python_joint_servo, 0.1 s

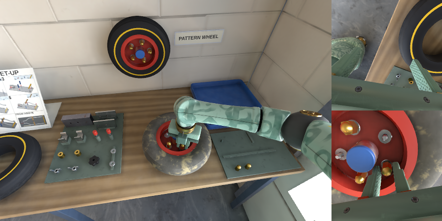R joints 60 29 -82 90 91 -98 118, 438 -130 103, 0 0 -100, -45 -89 0, 24. L joints 92 93 -110 99 -117 83 82, 317 553 201, -1 0 -100, 98 18 -1, 96. Torso joints 458. Base. Head -9 47. Camera 110 -12 675, 67 -10 -73, -15 -99 0
right.servo_j([1.045, 0.503, -1.438, 1.579, 1.588, -1.715, 2.067])
right.gripper.move(0.024)
left.servo_j([1.610, 1.627, -1.917, 1.728, -2.046, 1.456, 1.439])
left.gripper.move(0.096)
torso.move(0.458)
base.move(0.000, 0.000, 0.000)
head.move(-0.151, 0.822)

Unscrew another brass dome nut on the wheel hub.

right.servo_j([1.050, 0.503, -1.442, 1.577, 1.594, -1.716, 2.486])
left.servo_j([1.610, 1.627, -1.917, 1.729, -2.046, 1.456, 1.439])
head.move(-0.154, 0.821)
